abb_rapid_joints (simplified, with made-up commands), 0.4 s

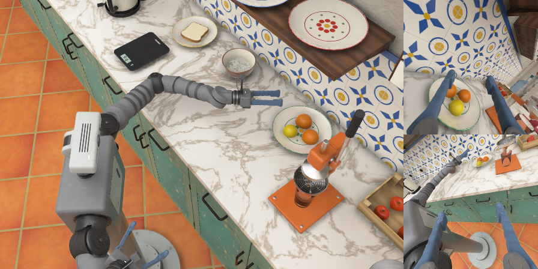R joints 37 66 41 135 -86 118 -8, 256 -272 278, 43 74 -51, 74 -62 -27, 124. L joints 67 59 -59 98 21 -38 -79, 774 367 187, 100 -7 0, -7 -90 44, 79. Camera 450 -741 1548, 0 57 -82, 100 -3 -3
T_ROB_R: MoveAbsJ [36.6,66.2,41.0,135.0,-86.0,118.4,-8.3], v10, fine, tool0;
T_ROB_R: g_MoveTo 124.0;
T_ROB_L: MoveAbsJ [67.2,59.5,-58.7,97.9,20.6,-37.5,-78.7], v10, fine, tool0;
T_ROB_L: g_MoveTo 79.0;

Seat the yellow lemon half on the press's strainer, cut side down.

T_ROB_R: MoveAbsJ [36.6,66.1,41.0,135.0,-86.0,118.4,-8.3], v10, fine, tool0;
T_ROB_L: MoveAbsJ [79.9,51.0,-75.8,93.9,42.4,-58.7,-93.5], v300, fine, tool0;
